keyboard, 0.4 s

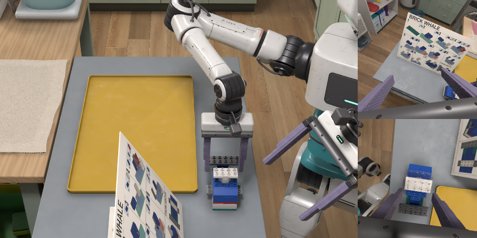R 129 1096 1170, 0 100 0, -100 0 0, 79. L 228 862 860, -64 76 -7, -45 -30 84, 128. Base. Camera 1185, 0 62 78, 100 -1 0

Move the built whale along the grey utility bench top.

R> a3 r75 s3
